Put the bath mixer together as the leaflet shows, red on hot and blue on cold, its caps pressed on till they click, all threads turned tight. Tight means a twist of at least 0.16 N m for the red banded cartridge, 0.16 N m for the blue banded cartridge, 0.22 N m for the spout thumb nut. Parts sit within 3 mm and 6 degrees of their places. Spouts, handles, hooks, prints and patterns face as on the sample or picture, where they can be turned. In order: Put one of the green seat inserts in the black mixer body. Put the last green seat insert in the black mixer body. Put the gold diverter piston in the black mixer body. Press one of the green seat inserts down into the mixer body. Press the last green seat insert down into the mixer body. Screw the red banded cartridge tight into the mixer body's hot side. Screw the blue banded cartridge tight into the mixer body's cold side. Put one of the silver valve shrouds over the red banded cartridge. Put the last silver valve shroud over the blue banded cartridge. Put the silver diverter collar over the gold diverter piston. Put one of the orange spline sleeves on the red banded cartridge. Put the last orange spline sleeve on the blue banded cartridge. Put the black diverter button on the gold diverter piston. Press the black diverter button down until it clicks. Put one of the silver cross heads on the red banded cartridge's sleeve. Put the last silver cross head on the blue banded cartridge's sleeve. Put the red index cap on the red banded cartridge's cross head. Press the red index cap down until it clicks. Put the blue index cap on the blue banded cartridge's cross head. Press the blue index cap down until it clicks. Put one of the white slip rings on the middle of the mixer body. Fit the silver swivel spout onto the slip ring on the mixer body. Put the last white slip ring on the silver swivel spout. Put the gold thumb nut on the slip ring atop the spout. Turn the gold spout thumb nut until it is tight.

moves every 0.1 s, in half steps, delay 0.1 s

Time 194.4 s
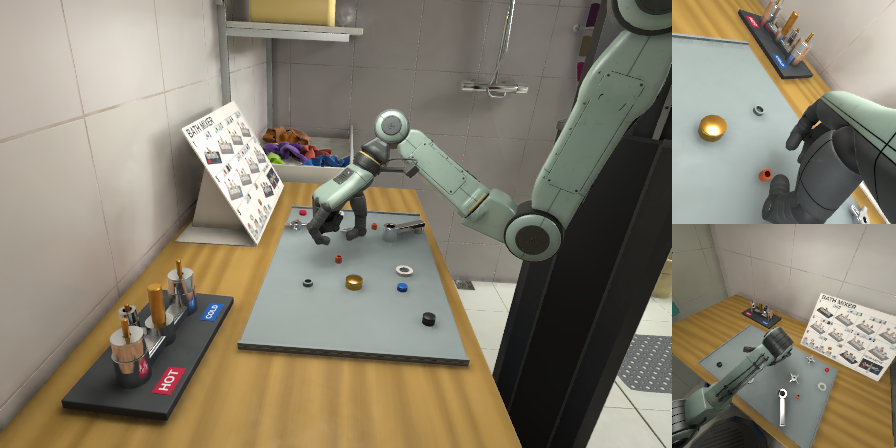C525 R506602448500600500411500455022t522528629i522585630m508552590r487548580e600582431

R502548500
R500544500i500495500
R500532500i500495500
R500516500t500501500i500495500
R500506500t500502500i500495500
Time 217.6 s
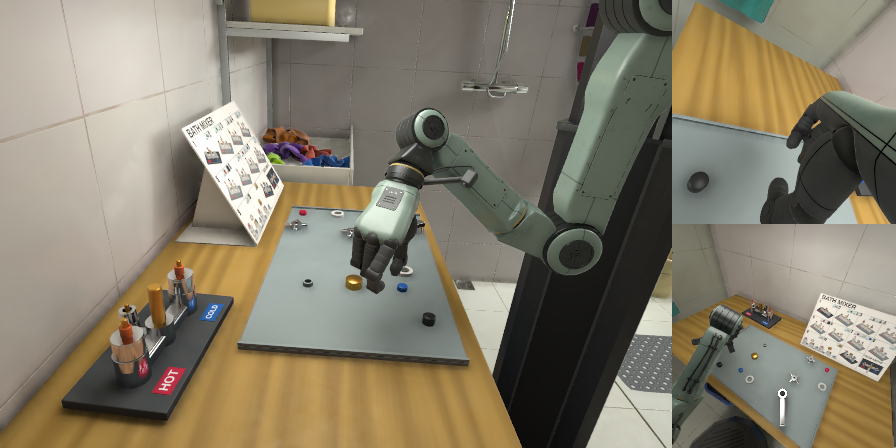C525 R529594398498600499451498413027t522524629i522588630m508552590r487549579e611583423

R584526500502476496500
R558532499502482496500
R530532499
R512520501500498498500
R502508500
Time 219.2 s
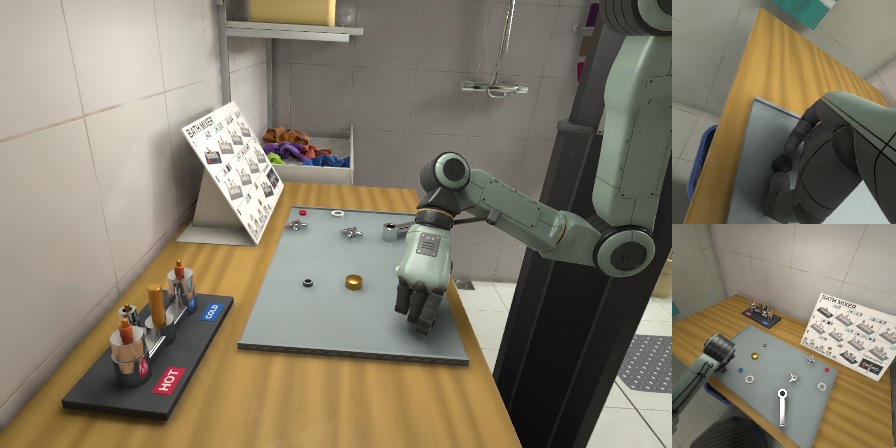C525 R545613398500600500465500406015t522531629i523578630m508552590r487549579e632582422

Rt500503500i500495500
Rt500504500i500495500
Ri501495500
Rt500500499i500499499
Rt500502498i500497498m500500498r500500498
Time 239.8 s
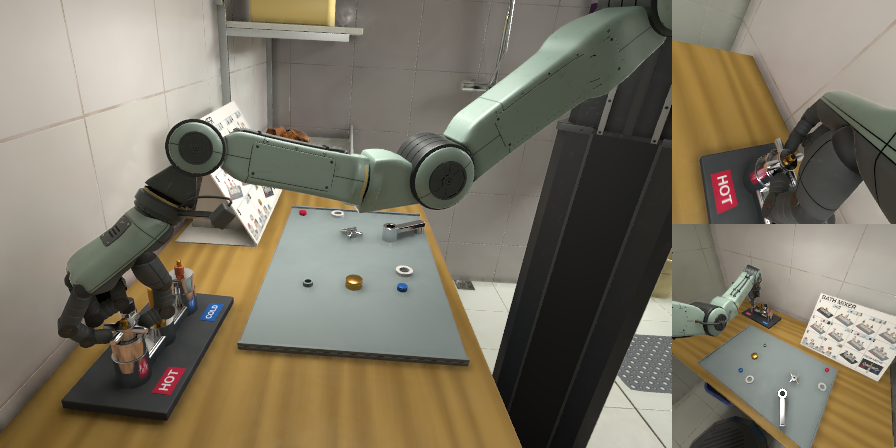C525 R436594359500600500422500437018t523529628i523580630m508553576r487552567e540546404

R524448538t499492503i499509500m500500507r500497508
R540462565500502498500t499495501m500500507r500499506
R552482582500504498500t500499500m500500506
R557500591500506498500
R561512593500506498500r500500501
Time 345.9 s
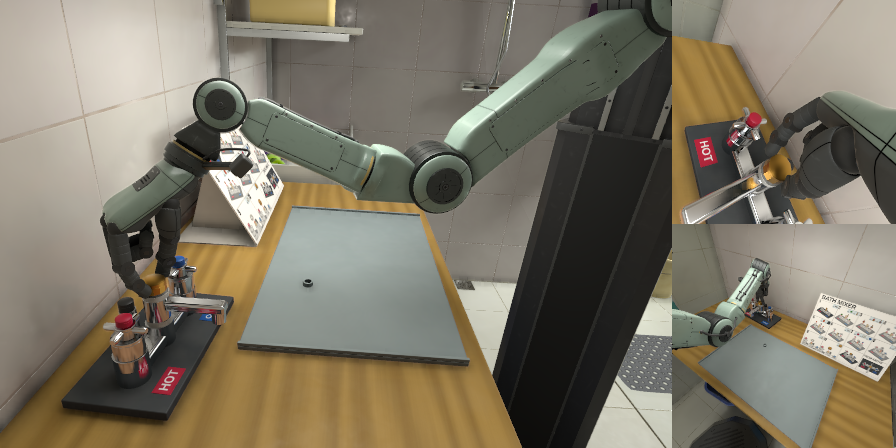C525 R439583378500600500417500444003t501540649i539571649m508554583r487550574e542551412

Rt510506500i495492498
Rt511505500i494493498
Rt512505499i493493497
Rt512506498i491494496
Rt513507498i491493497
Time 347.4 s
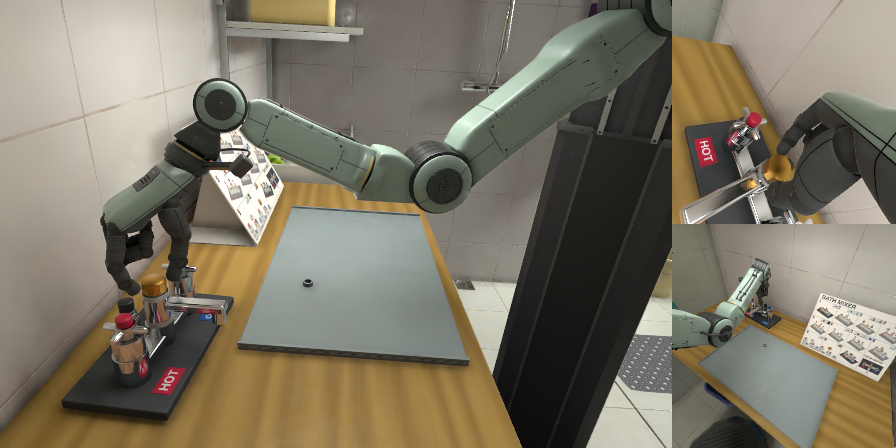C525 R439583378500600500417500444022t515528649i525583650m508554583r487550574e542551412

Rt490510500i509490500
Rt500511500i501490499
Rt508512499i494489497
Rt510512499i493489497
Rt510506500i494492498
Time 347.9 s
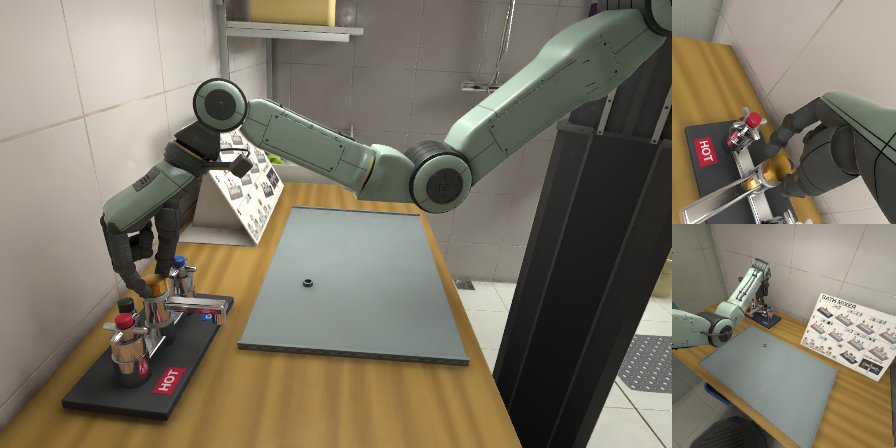C525 R439583378500600500417500444003t501540649i539571650m508554583r487550574e542551412

Rt510505500i494493498
Rt511505499i493493497
Rt512505498i492493496
Rt514506498i492493497
Rt514508498i491492497
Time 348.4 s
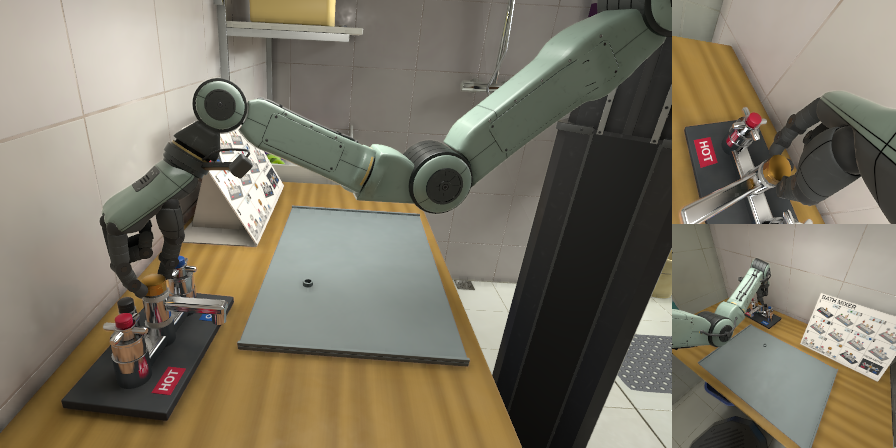C525 R439583378500600500417500444010t507535649i533575650m508554583r487550574e542551412

Rt513509498i492491497
Rt512511497i494490497
Ri497489497
Rt503498499i498502499
Rt501495499i499505499
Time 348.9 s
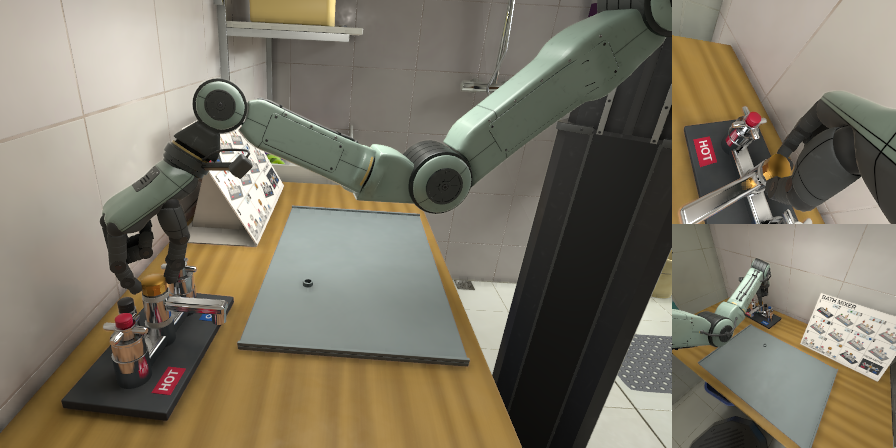C525 R439583378500600500417500444016t520532649i521579650m508554583r487550574e542551412

Rt498496500i501504500
Rt492498500i507502500
Rt484503500i514497500
Rt482509500i518492500
Rt487510500i513490500
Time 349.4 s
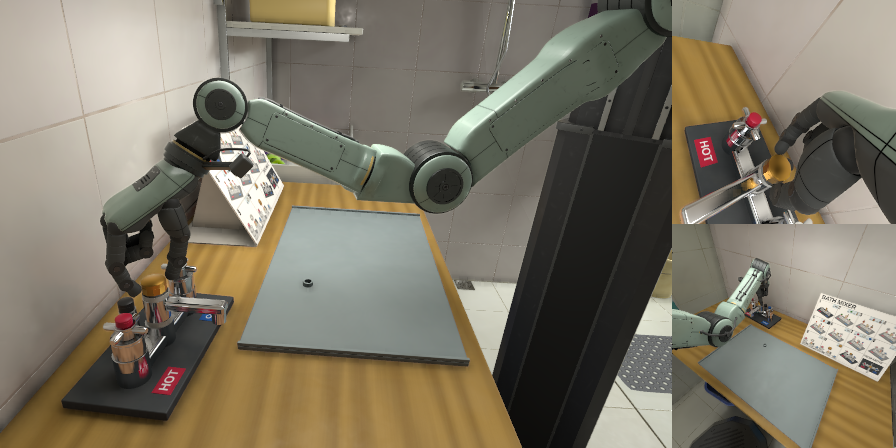C525 R439583378500600500417500444020t508529649i532582650m508554583r487550574e542551412

Rt496511500i504490500
Rt505511499i496489498
Rt509512499i493488497
Rt510506500i494492498
Rt510505500
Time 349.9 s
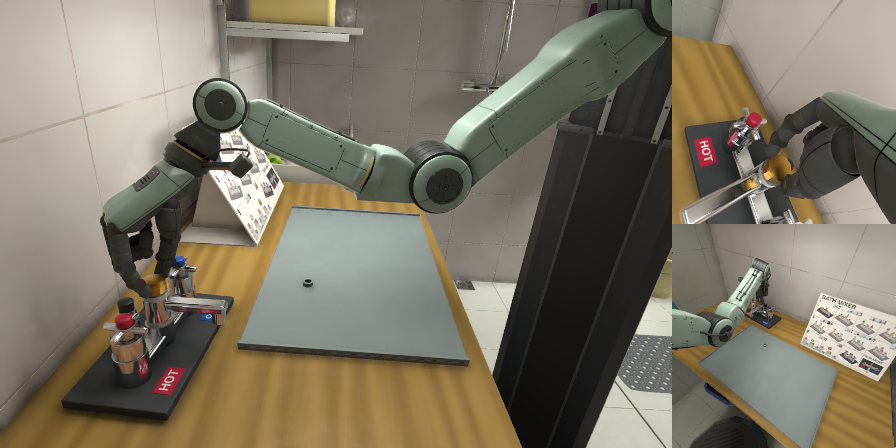C525 R439583378500600500417500444003t502541648i538571650m508554583r487550574e542551412

Rt511505499i494493497
Rt511505499i492493497
Rt512506498i491494496
Rt514507498i491493497
Rt514508497i492492496
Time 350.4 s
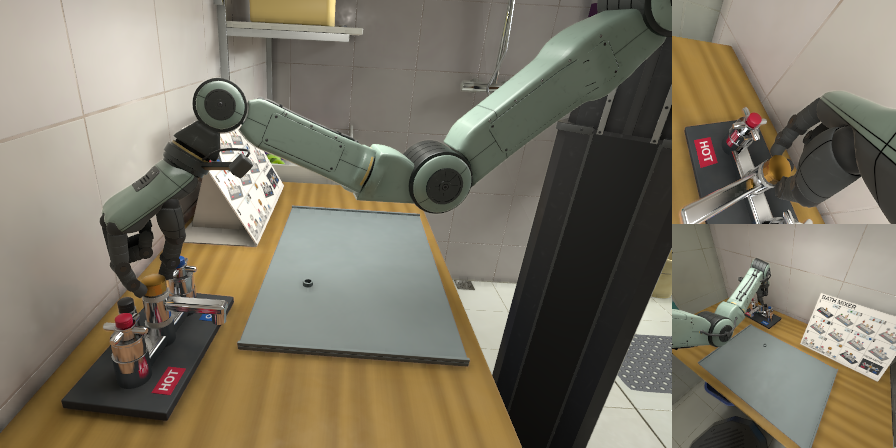C525 R439583378500600500417500444010t507535649i532575650m508554583r487550574e542551412

Rt513510497i493490497
Rt511511497i495489497
Rt504499500i496501500
Rt502496500i499504500
Rt500495500i500504500
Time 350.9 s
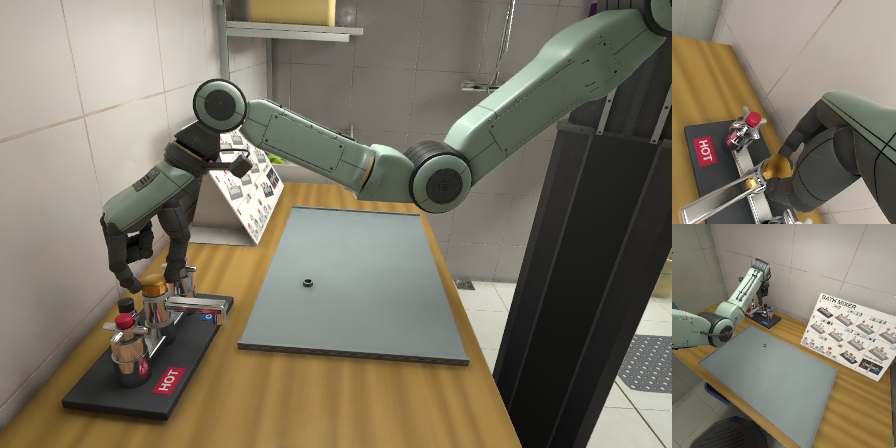C525 R439583378500600500417500444017t519531649i520580650m508554583r487550574e542551412

Rt496497500i505502500
Rt488501500i512499500
Rt482507500i517494500
Rt483510500i516491500
Rt492510499i508491499
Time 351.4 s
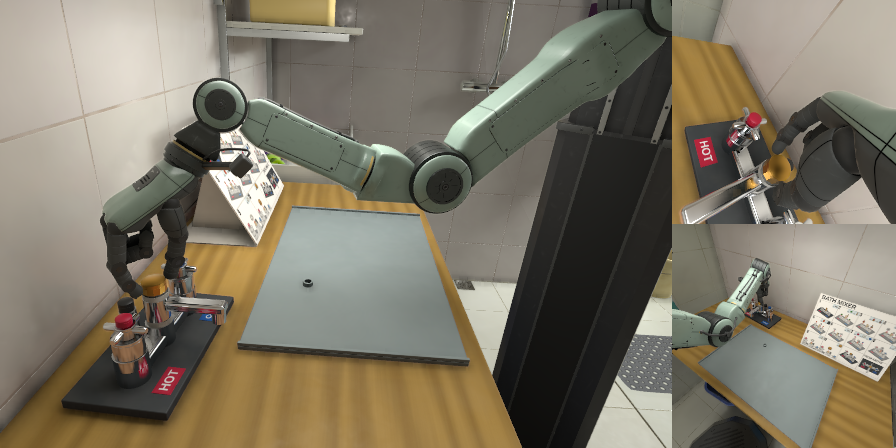C525 R439583378500600500417500444017t504531649i535580650m508554583r487550574e542551412

Rt502511499i499490498
Rt509512499i494488497
Rt510507500i493491498
hold
Rt510505500i494493498
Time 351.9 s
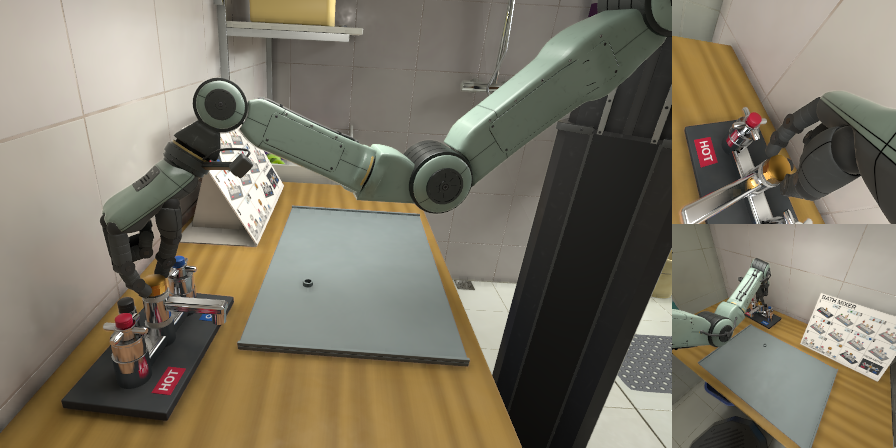C525 R439583378500600500417500444004t502540648i538572650m508554583r487550574e542551412

Rt511505499i493493497
Rt512506499i492493497
Rt513506498i491493496
Rt514508497i492492496
Rt513509497i493491497
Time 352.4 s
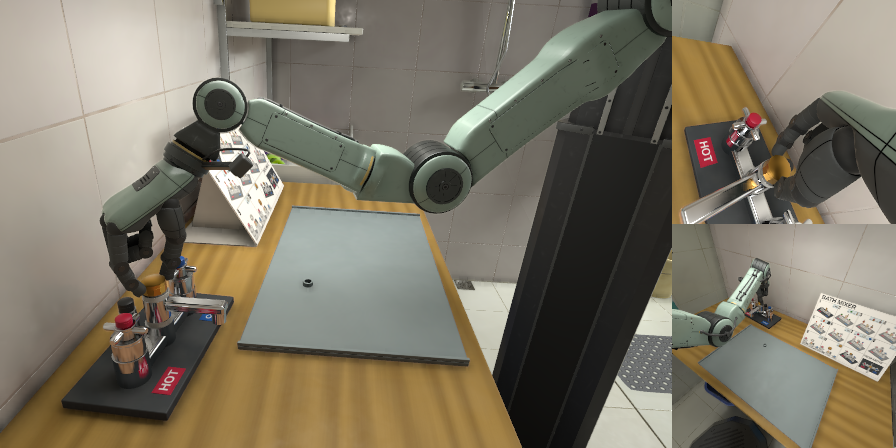C525 R439583378500600500417500444012t508535649i530576650m508554583r487550574e542551412

Rt512510497i495490497
Rt505499500i495501500
Rt503497500i498503500
Rt501495500i499505500
Rt498497500i502503500
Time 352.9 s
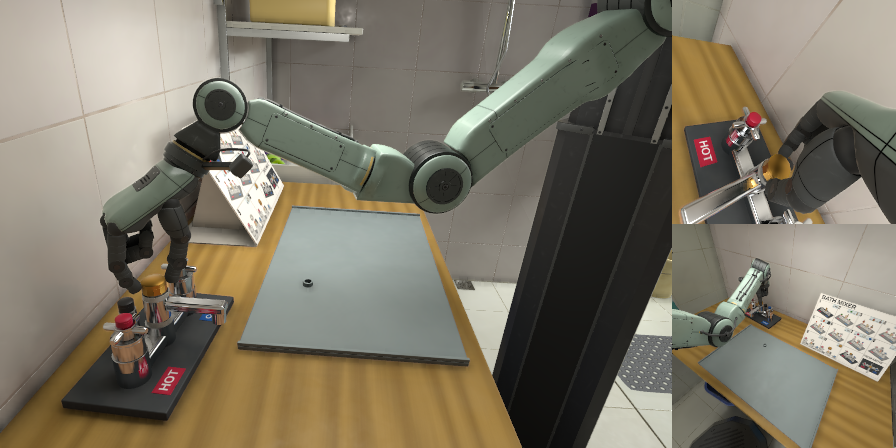C525 R439583378500600500417500444019t519530649i521581650m508554583r487550574e542551412

Rt491500500i509500500
Rt484505500i516495500
Rt482509500i517491500
Rt488510500i511491500
Rt497511500i502490499
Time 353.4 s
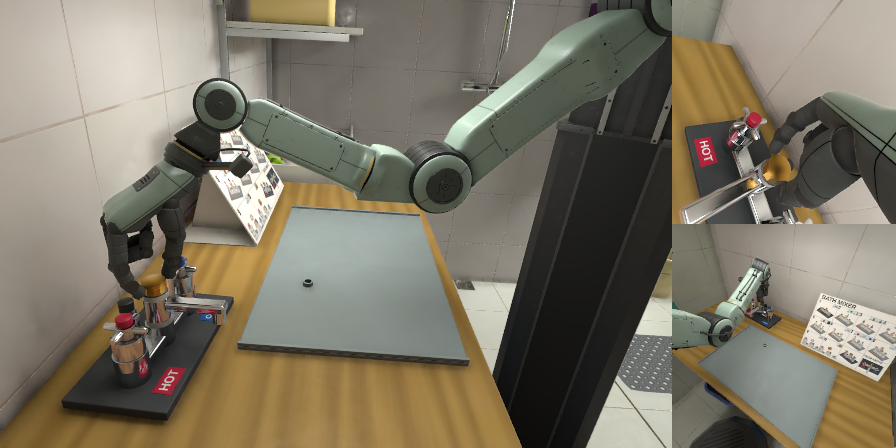C525 R439583378500600500417500444014t501533649i539577650m508554583r487550574e542551412

Rt506512499i495489497
Rt510512499i493488497
Rt510506500i494492498
Rt510505500
Rt511505499i493493497
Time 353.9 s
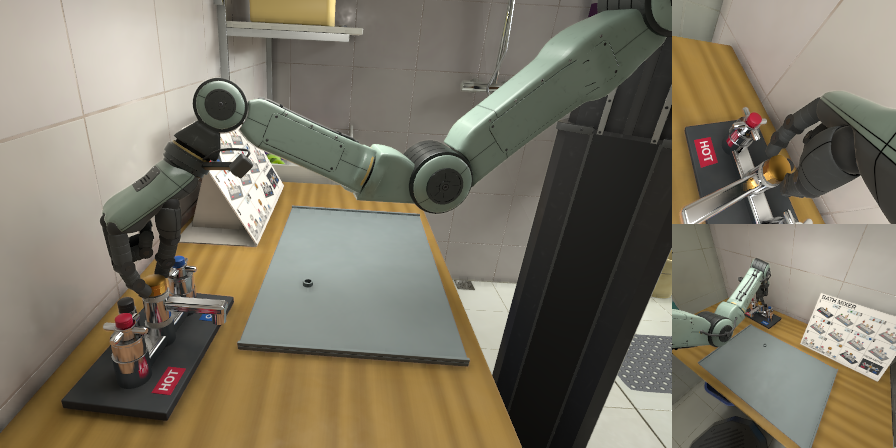C525 R439583378500600500417500444004t502540649i537572650m508554583r487550574e542551412

Rt512505498i492493496
Rt513506498i491493496
Rt514507498i492492497
Rt514509498i492491497
Rt513510497i494490497
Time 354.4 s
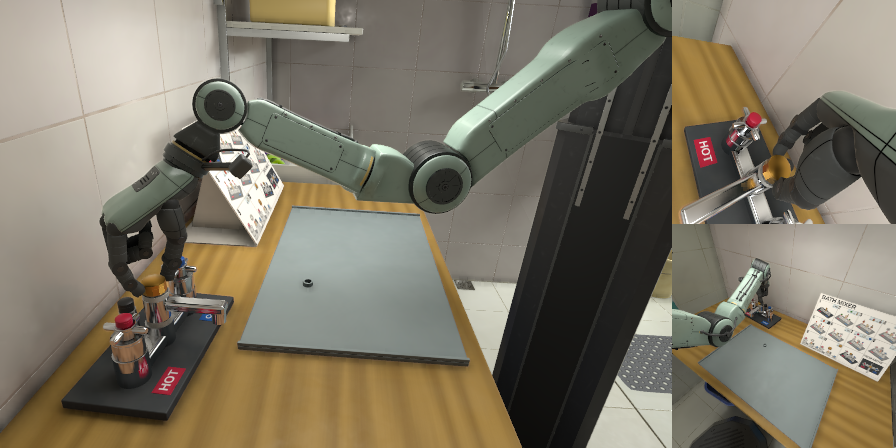C525 R439583378500600500417500444014t512533649i528578650m508554583r487550574e542551412

Ri496489497
Rt504509497i498491497
Rt501502499i499498499
Rt501496500i500504500
Rt501496500i500505500
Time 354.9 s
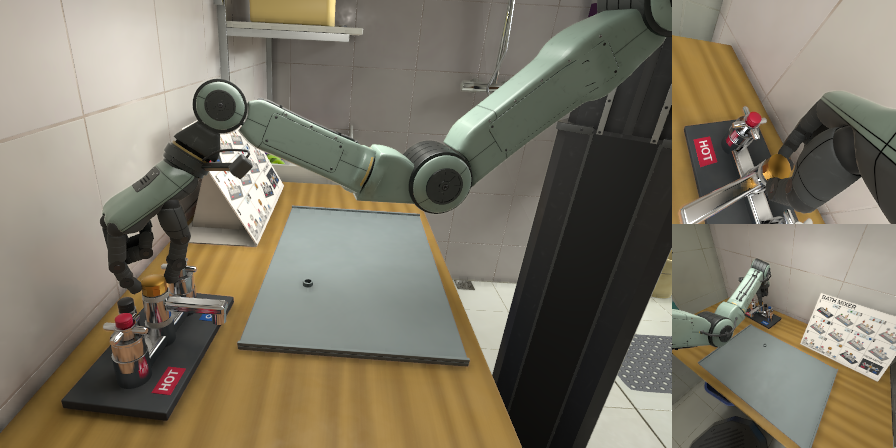C525 R439584378500600500417500444017t519531649i520579650m508554583r487550574e542551412

hold
Rt500498500
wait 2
Rm500500502r500500501
Ri499501500m500498505r500498505
Rm500499503
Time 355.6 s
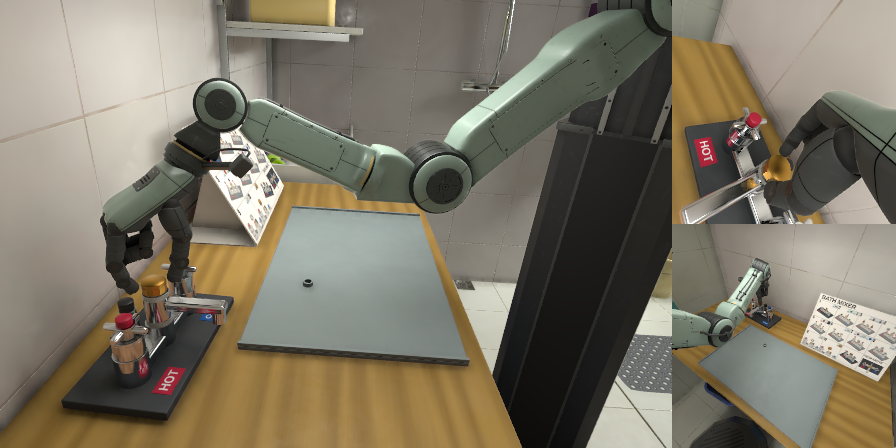C525 R439583378500600500417500444023t520527649i520584650m508554584r487550575e542551412

Rm500500503r500499504
R500504500m500500502
hold
R502504500m500499502
Rt500501500
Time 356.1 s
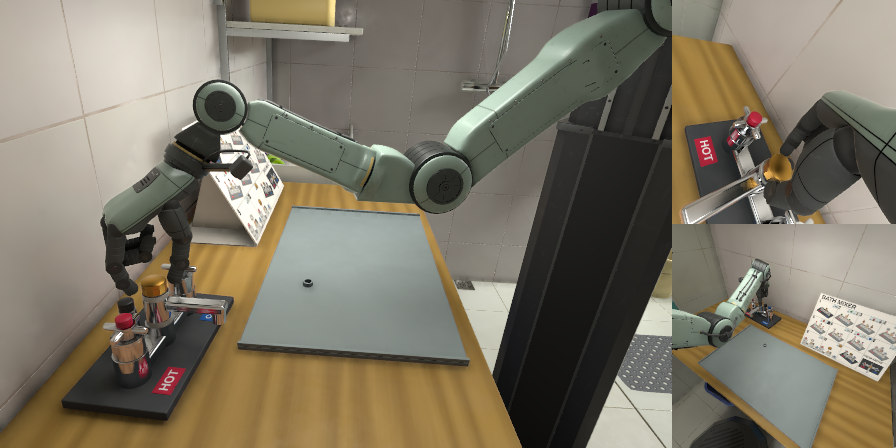C525 R439584378500600500417500444023t520527649i520585650m508553588r487549580e542551412

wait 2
Rt500502500i500498500
Rt500505500i501495500
hold
Rt500504500i501495500
Rt500499500i500499500
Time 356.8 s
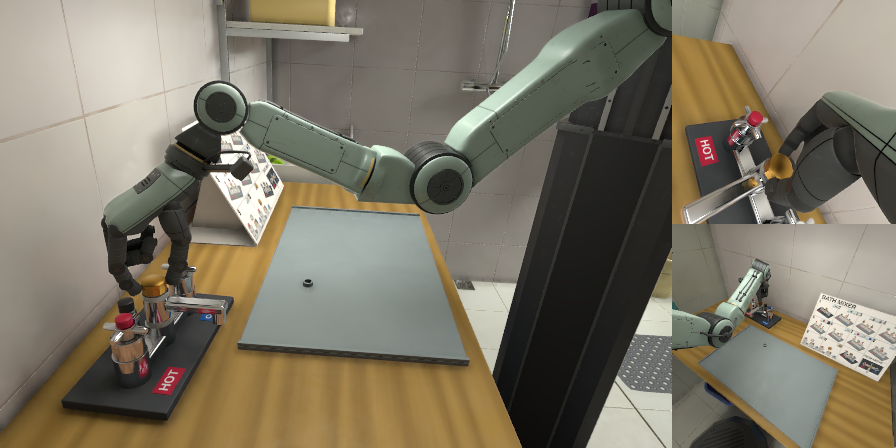C525 R439584378500600500417500444016t520531649i521581650m508552589r487549580e543551412

Rt500503499i500497499m500500499r500500499
Rt500507498i500493498m500500497r500500497
Rt501511498i501490498m500499496r500500496
Rt501510498i501491498m500500496
R500498500m500500496r500500497
Rm500500496r500500497
Rm500500496r500500497
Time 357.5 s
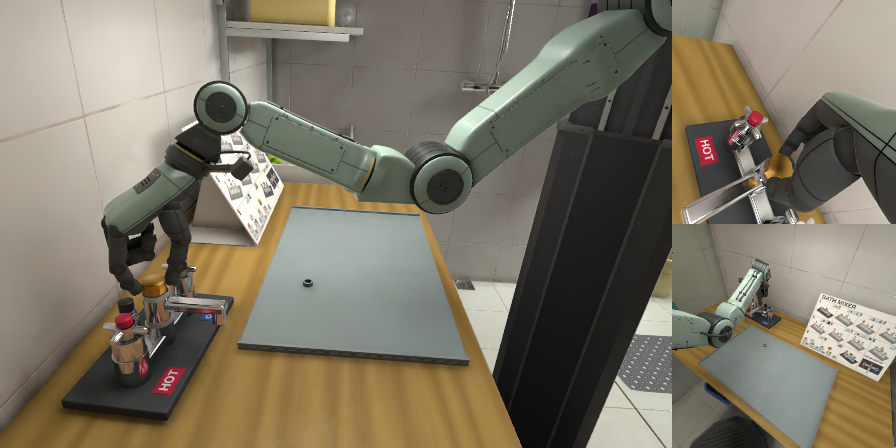C525 R439584378500600500417500444015t520532648i520580650m508552584r487549575e543551412

Rm500500496r500501497
Rm500500496r500501497
hold
Rm500501497r500501497
hold
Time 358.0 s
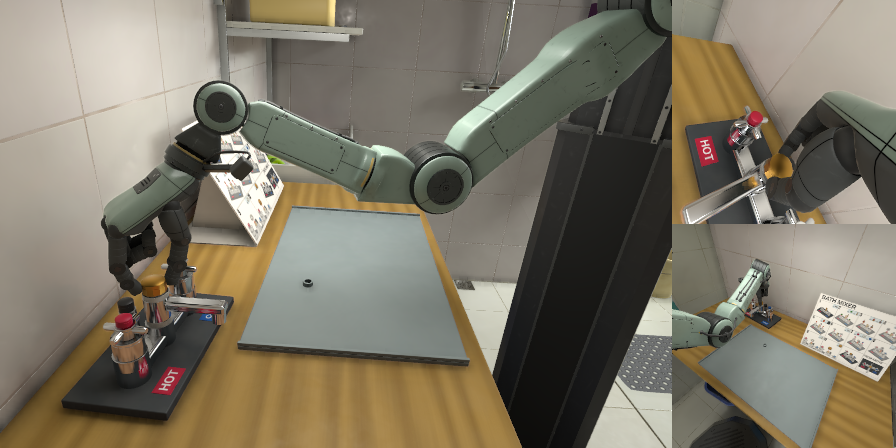C525 R439584378500600500417500444015t520532648i520580650m509552578r487550570e543551412

hold
Rm500501499r500501498
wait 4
Rt501508498i501492498m500500501r500500501
Rt500498500i500502500m500500502r500499502
Rt499495500i501505500m500500503r500499503
Rt493497500i506504500m500500503r500499503
Rt486501500i514499500m500500503
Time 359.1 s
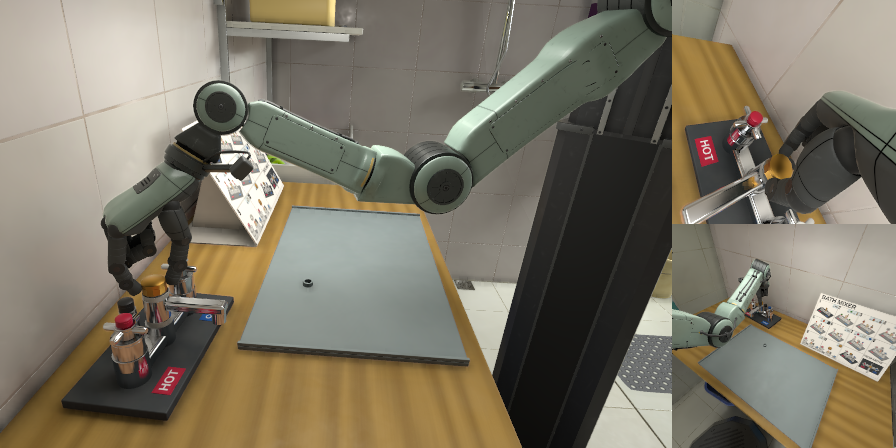C525 R439584378500600500417500444019t519530648i520582650m508554578r487550569e543551412

Rt482507500i518493500m500500503r500500502
Rt485510500i515491500r500500502
Rt494510500i506490499m500500502
Rt503511500i497489499
Rt509512499i493488497r500500501
